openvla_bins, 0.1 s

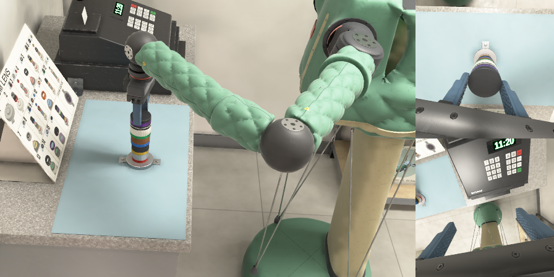R -119 -587 2007, -8 80 60, 4 -60 80, 110. L -185 -67 1812, -8 79 61, -20 58 -79, 56. Camera 1214, 8 -80 -60

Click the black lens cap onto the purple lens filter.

128 128 128 128 128 128 255 128 128 128 128 128 128 186
